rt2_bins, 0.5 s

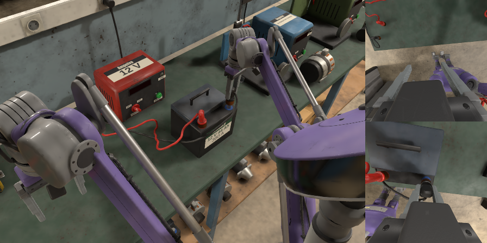R 478 -455 232, 0 0 -100, 4 -100 0, 29. L 349 254 434, 0 0 -100, 0 -100 0, 80. Camera -42 297 1010, 50 -48 -72, -67 -74 2

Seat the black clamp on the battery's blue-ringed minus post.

0 128 128 119 128 128 128 255 128 128 128 128 128 128 0
